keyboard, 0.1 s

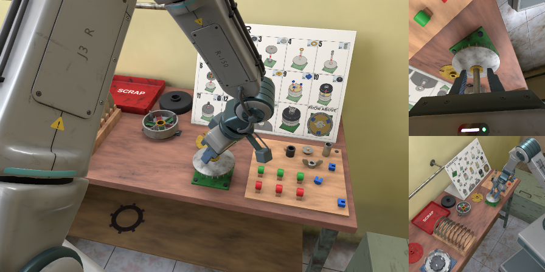R 11 512 547, -33 89 32, -69 1 -72, 42. Camera 578, -1 64 77, 100 2 0

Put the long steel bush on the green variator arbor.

> d7 r8 s6
